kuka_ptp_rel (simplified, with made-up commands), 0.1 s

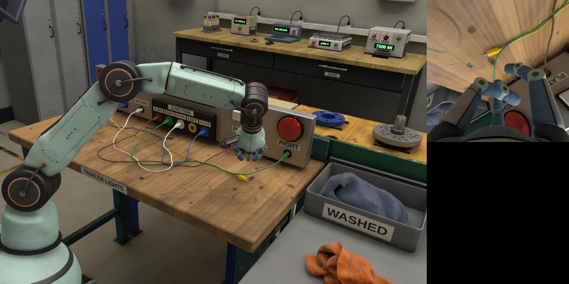R joints 52 28 68 34 75 -90, 455 -392 939, 34 19 -92, 80 46 39, 33, tips 0 28 102, 20 11 146, -20 11 146. Torso joints 93. Base. Camera -487 -884 1485, 76 50 -42, 57 -82 4

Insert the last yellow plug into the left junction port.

PTP_REL {A1 -0.57, A2 -1.89, A3 3.06, A4 -0.40, A5 -3.83, A6 6.27}
GRIP(32.7)
